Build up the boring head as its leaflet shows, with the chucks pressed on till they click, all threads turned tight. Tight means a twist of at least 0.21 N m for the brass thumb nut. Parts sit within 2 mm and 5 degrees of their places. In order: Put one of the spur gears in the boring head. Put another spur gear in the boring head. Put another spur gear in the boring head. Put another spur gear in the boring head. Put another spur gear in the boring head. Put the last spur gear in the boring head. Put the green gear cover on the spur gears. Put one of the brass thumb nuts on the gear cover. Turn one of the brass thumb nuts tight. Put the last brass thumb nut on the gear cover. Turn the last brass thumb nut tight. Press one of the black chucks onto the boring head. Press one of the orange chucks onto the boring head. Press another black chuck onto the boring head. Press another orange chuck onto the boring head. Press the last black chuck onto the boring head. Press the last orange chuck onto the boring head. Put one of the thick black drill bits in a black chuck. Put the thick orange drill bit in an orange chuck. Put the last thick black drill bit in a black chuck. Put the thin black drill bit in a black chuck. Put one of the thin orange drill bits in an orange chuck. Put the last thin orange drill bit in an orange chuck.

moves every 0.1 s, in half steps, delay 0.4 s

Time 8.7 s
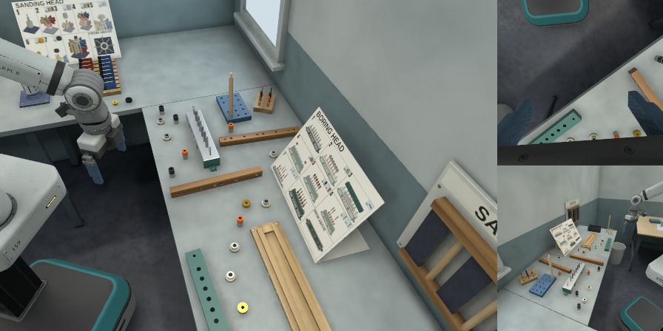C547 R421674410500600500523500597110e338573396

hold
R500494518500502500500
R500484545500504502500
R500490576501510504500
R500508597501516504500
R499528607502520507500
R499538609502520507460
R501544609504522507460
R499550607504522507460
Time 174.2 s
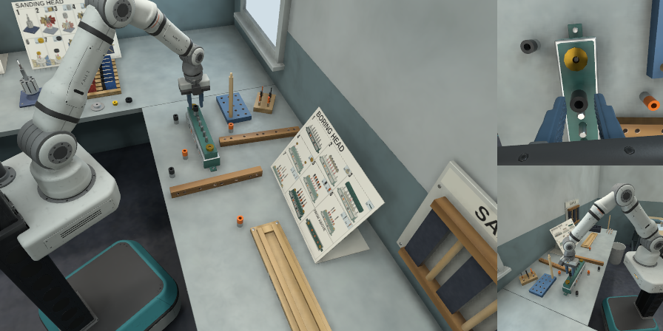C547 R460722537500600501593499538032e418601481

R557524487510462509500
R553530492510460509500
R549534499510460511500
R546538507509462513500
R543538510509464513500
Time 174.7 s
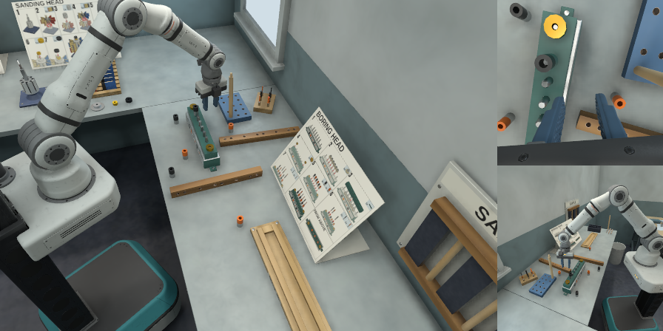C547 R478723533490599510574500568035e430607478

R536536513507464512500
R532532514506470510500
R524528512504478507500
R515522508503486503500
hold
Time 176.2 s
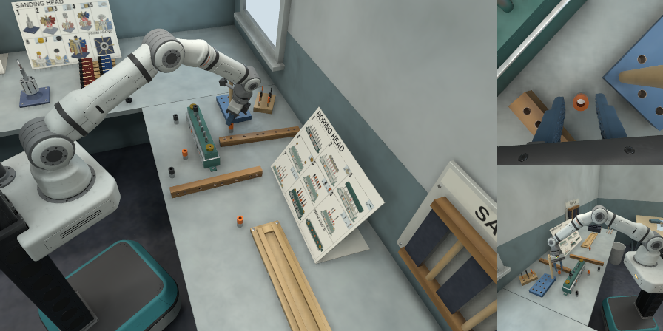C547 R493742536471595512537500593035e448634482

hold
hold
R500498500500500500465
hold
hold
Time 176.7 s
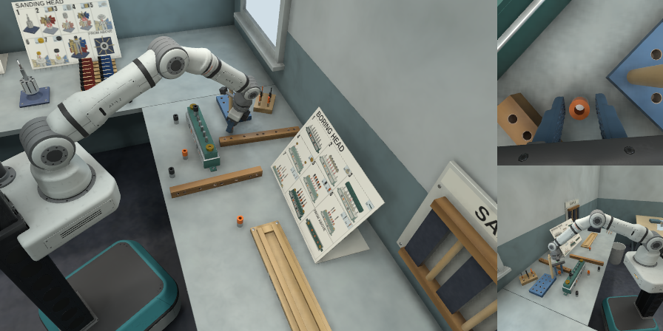C547 R493749536471595511537500593035e449639483

hold
hold
hold
hold
hold
R496478499500502500500
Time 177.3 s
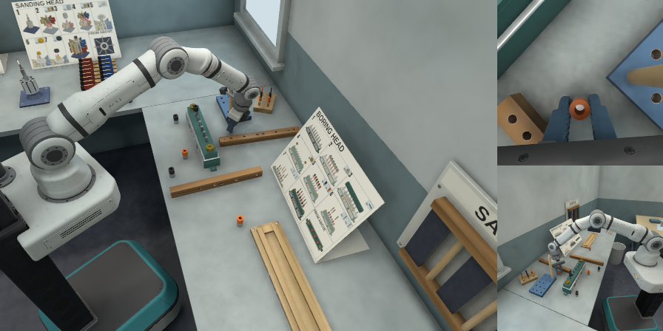C547 R493749536471595511537500593021e449639483

R492458498500508500500
R481444495500518500500
R469444493500530500500
R463446493500536500500
R459448492500538500500
R457452492500538502500
R456452494500538502500
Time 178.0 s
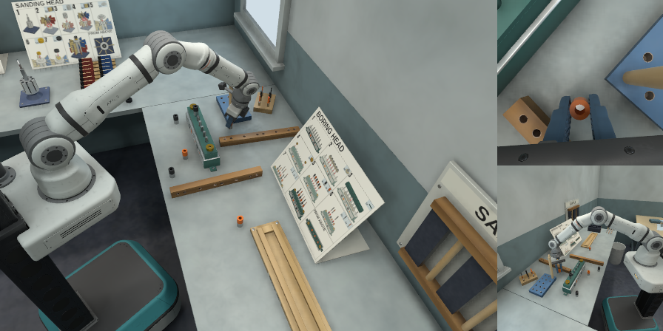C547 R489740535473595515547500588020e445628481

R454454493498536500500
R450458492498536500500
R447462491500538500500
R446464493500538500500
R448466492500534500500
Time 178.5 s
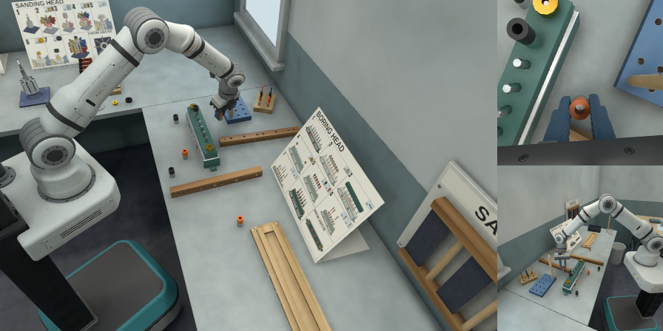C547 R479729534478595522572500570020e435611476

R450470492500530502500
R457480492500524502500
R465488494500516500500
R481494495500508500500
hold
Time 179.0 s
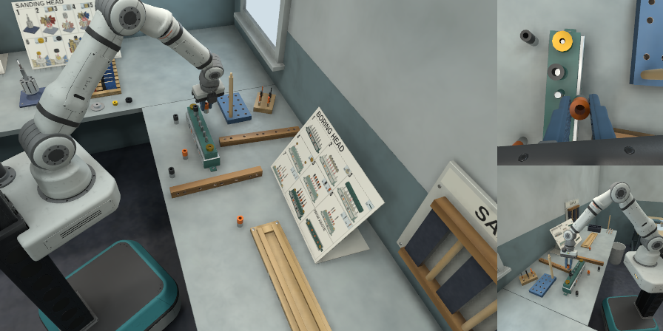C547 R465719532487595528591500542020e423598471

hold
R500500500
R500502500
R500518500
R502536499
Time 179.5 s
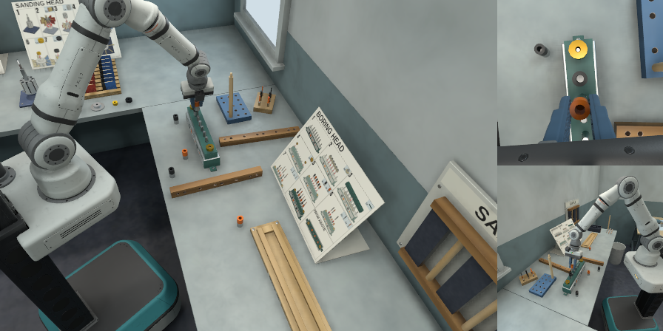C547 R460717531489595529594500534020e419594470

R502540499
R500530500
R500522500
R498518500
R500522500
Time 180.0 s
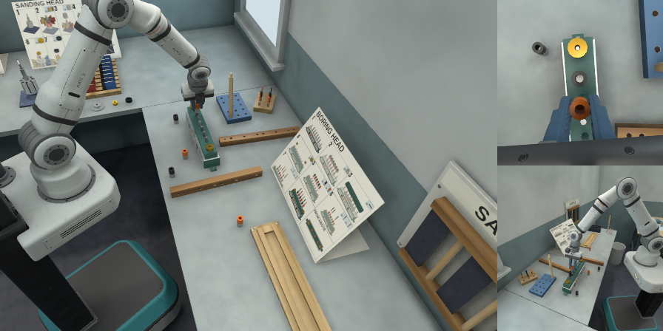C547 R461722531489595529594501534020e422597472

R500526502
R500528502
R499526504
R499526504
hold
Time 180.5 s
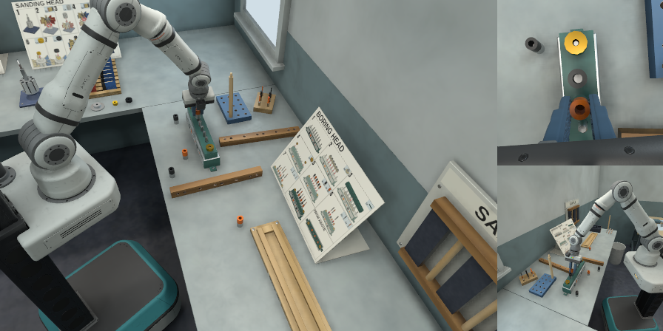C547 R461728531489595529594501534020e425601474

hold
R500512502
R500498500
R500496500
hold
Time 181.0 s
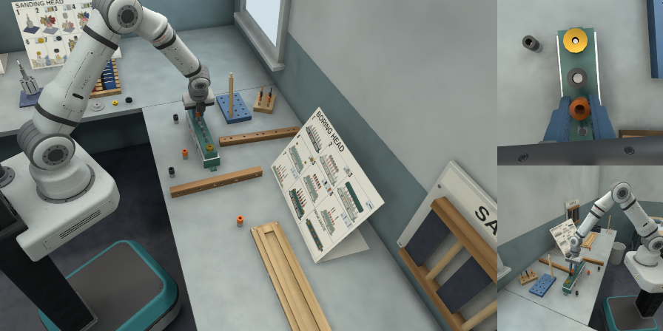C547 R461729531489595529594500534020e425601475

hold
R500496500500502500512
hold
hold
hold
hold
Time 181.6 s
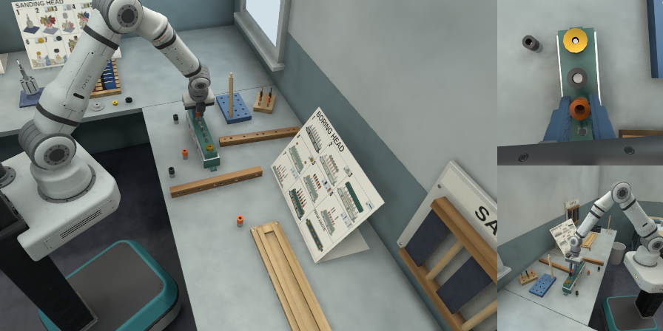C547 R461729531489595529594500534020e424600474

hold
R500486500
R500462500
R493442504496494499500
R477440511493484496500
R462456520489474495503
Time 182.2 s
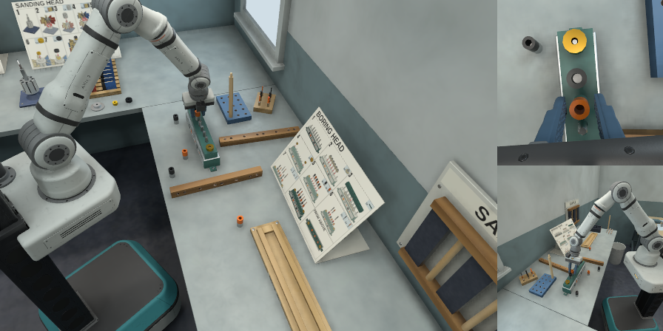C547 R461729531490595529594500534032e424600474

R451476525487468495500
R446494528487466493500
R446506530487466493500
R446514530490466491500
R448522529490466491500
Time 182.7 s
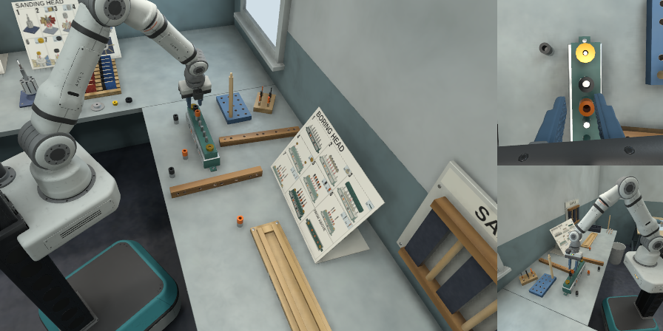C547 R455717534489597523589500545032e416594473

R452530528490466489500
R457538525490466489500
R466544521490468489500
R476548513492470490500
R486546507494476490500
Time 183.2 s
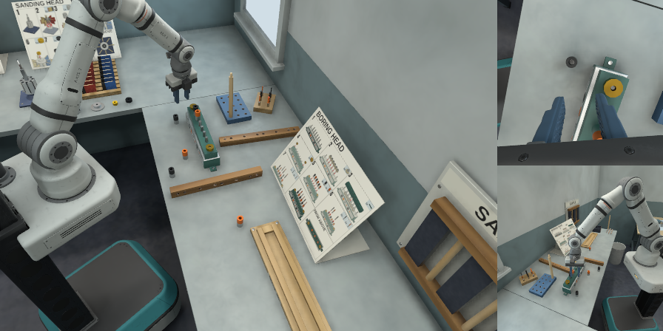C547 R442720542491599509572500570035e409597482

R493540504498482493500
R498528501499488496500
hold
hold
hold
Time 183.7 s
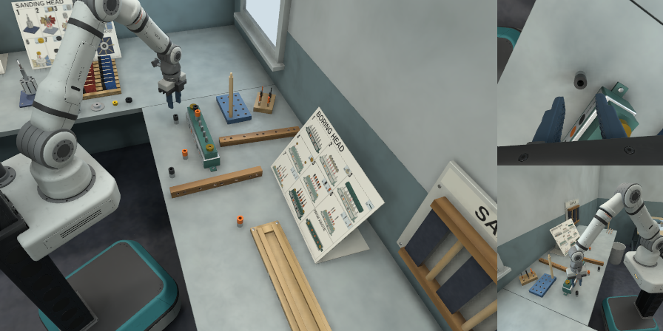C547 R435731546499600500552500586035e407603491

hold
R500528502
R498556501
R498572501
R500562502
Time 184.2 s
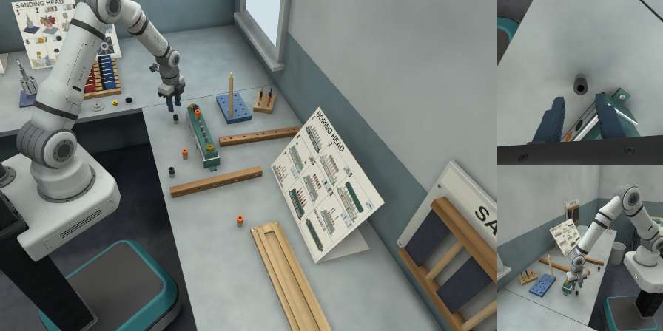C547 R435734546500600500548500588035e407604492

R500546500
R500530500
R500516500
hold
hold
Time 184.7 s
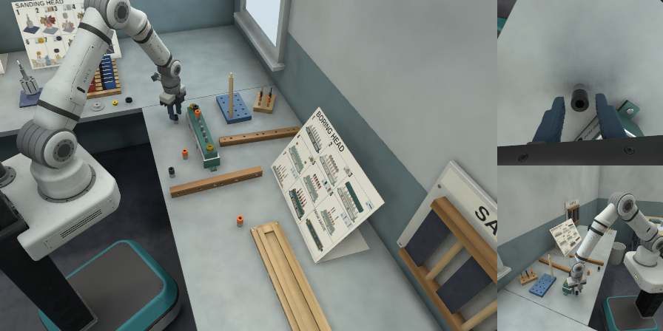C547 R435747546500600500548500588035e410613498

R499498498500500500465
hold
hold
hold
hold
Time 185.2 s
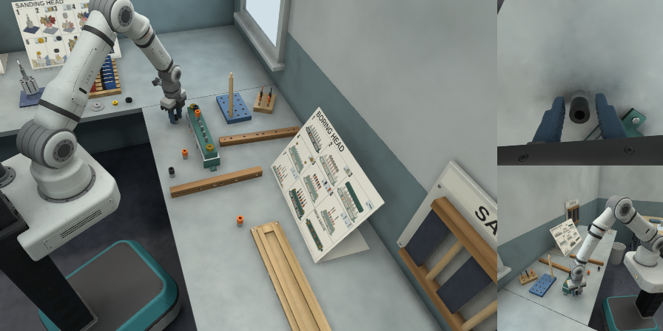C547 R435750546500600500548500588035e411614499

R500500500
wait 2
R502478499500502500500
R504454493500506500500
R508432473500518500500
R515424452500530500500
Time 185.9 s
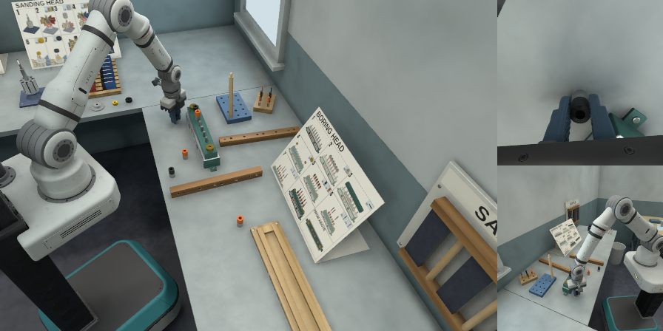C547 R435750546500600500548500588020e411614499

R525424440500536500500
R529428437500538500500
R535434438498538500500
R543438442498540501500
R557446452498540500500
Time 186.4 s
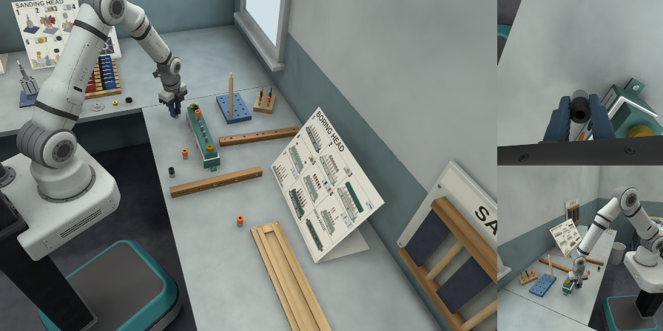C547 R438734538500600501563499577020e409602488

R569456461500538500500
R573468476500536500500
R573480487500532500500
R561496496498524500500
R545504500498516500500
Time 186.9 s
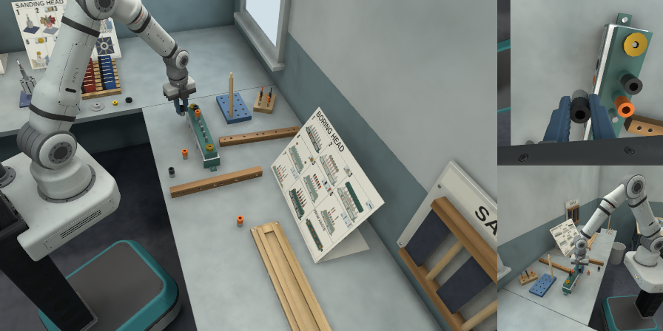C547 R450720525500600500586500551020e411593474

R524506502
hold
hold
hold
hold
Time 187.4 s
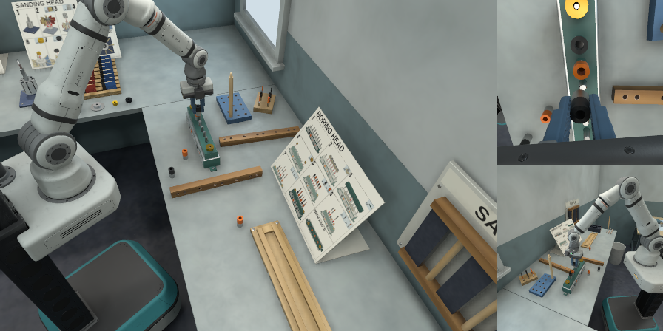C547 R464718523500600499594501534020e417595473

R498518500
R498536501
R500540502
R500530500
R500520498
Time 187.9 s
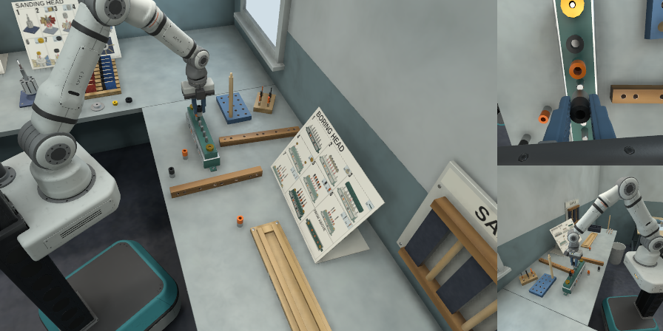C547 R463721523500600500594500534020e418596474

R498520500
R500522500
R500528500
R500528500
R500526500
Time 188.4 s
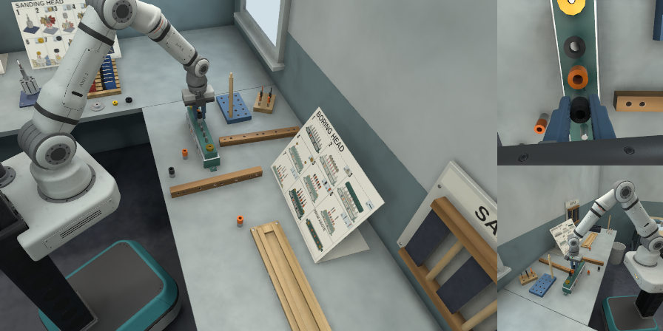C547 R464727523500600500594500534020e421600477

hold
R500526500
hold
hold
R500508500
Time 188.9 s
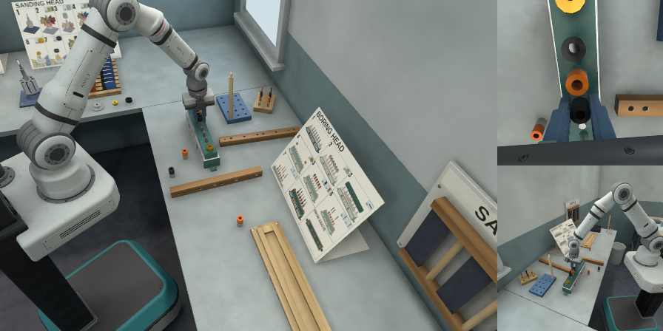C547 R464731523500600500594500534021e422602478

R500498500
R500496500
R500494500
hold
hold
R500496500500500500512
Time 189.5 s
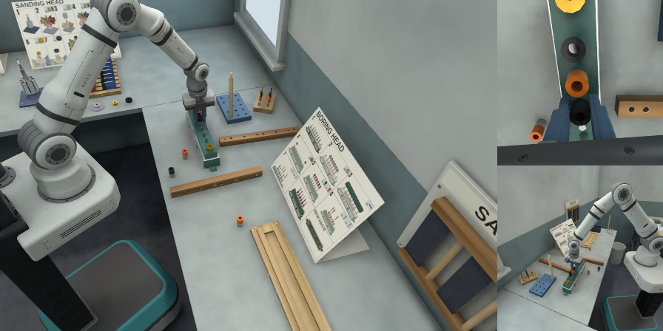C547 R464731523500600500594500534020e422601478

hold
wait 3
R498496500
hold
hold
R500486500
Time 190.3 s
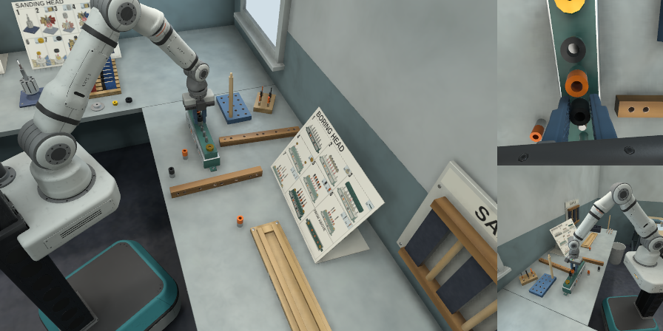C547 R464730523500600500594500534032e422601478

R500462500
R495444486
R484442463
R472460436500498500500
R464488417500496500500
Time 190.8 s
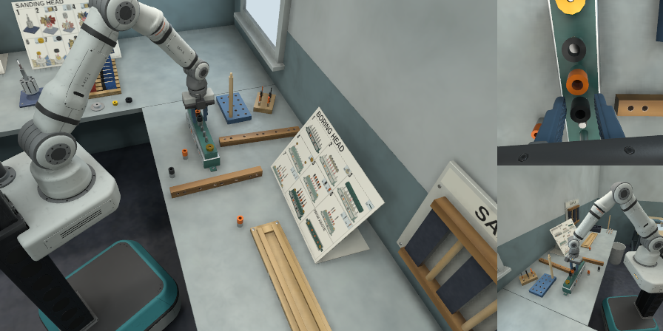C547 R464727523500600500594500534032e420599477

R462520409500494502500
R463542413
R468558427500496500500
R476566445498496500500
R486564464498496500500
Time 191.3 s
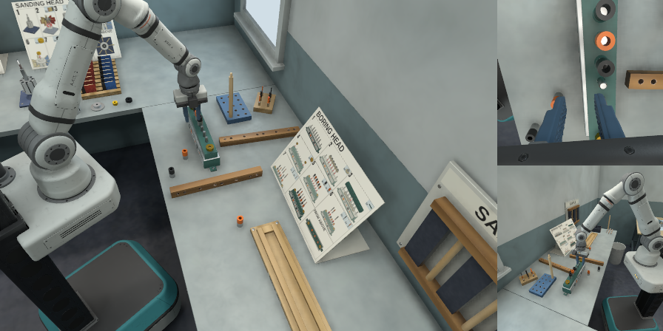C547 R457721507500600500593500537032e414590466

R494552482
R496534493500498500500
hold
hold
hold
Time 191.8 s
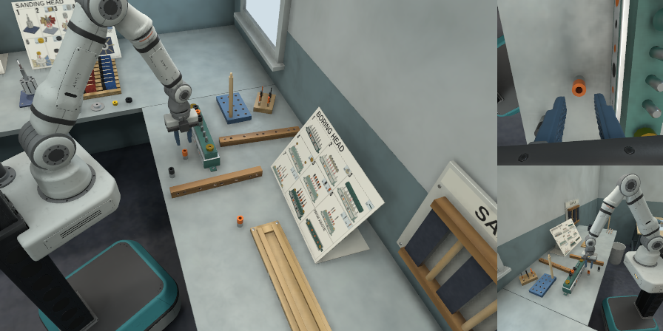C547 R451736495500600500592500539032e420593467

hold
R502516500500510500500
R502534500500518500500
R502550500500514500500
R501552502500506500500
R500542500
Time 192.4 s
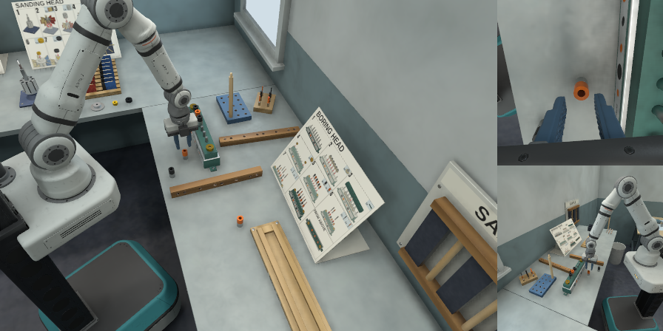C547 R451738494500600500593500538032e421595469

R500528500
R500514500
hold
hold
R500498500500500500468
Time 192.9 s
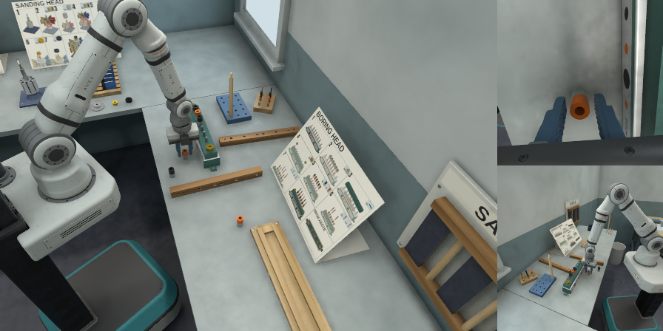C547 R451750495500600500595500532032e428603474

hold
hold
hold
hold
hold
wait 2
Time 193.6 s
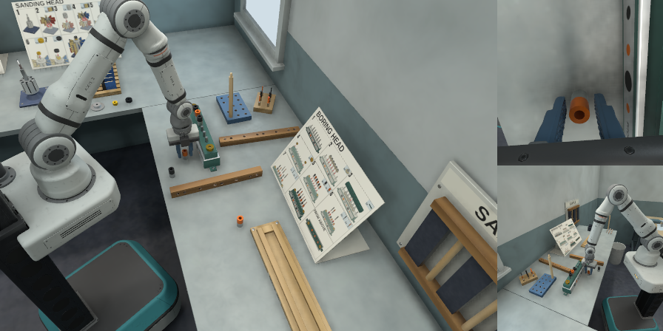C547 R451750495500600500595500532029e428603474

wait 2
R500482500
R500460500
R503432505
R509416514
R520410527500498500500
R528416539
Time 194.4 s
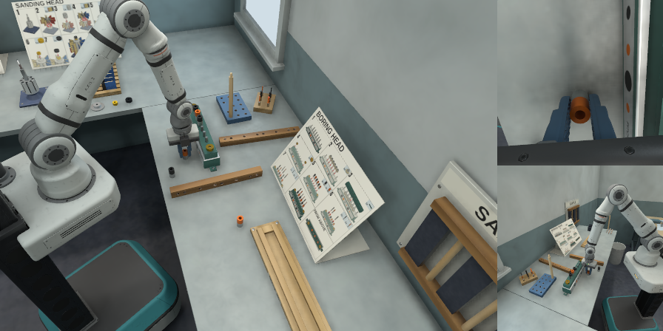C547 R451748495500600500595500532021e426601473

R537424550500498500500
R542432557500498500500
R541446559
R538462556
R531484544
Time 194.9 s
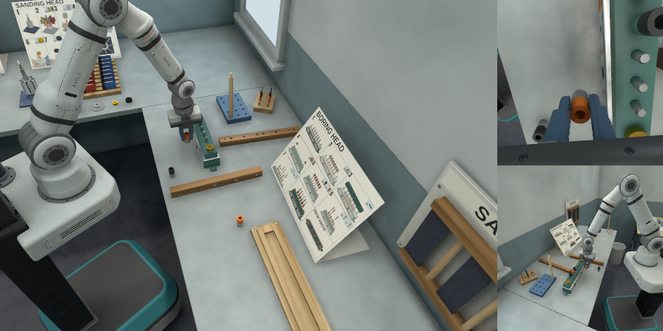C547 R456727501500600500595500533021e417591466

R523500532
R511506515
hold
hold
hold
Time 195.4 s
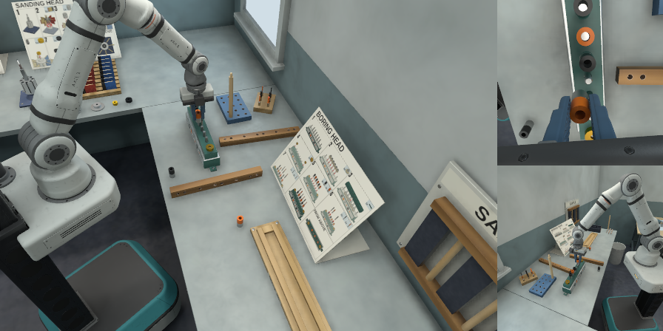C547 R465717514500600500594500533021e418593469

R502520500500498500500
R502538500
R502542499
R500530498
R499520498
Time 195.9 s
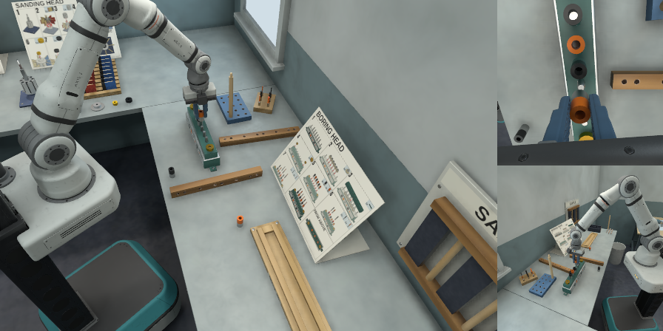C547 R466718515500600500594500533021e419594470

R500518500
R500522502
R500528500
R500528500
R500526500
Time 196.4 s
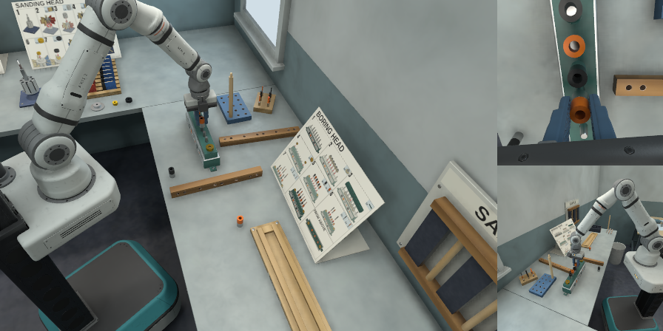C547 R466727515500600500594500534021e422598473

R500526500
hold
hold
hold
R500508500
